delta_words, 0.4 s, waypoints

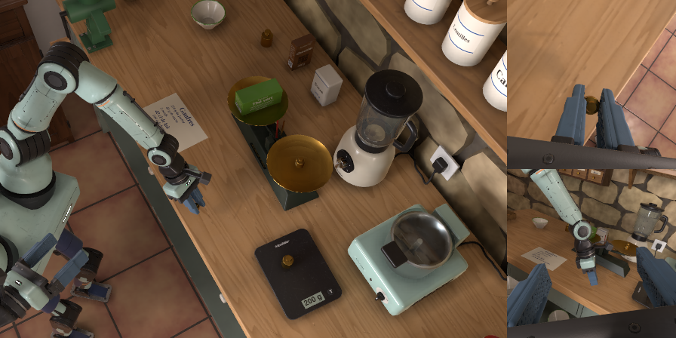R -309 1109 420, 56 7 82, 77 -40 -49, 94. L -56 1391 663, 36 90 -24, -55 0 -83, 17. Camera 1470, 6 87 49, 100 -7 0

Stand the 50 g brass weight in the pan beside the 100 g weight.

R right 0 L right 116 up 87 away 58 ccw 17 close 17
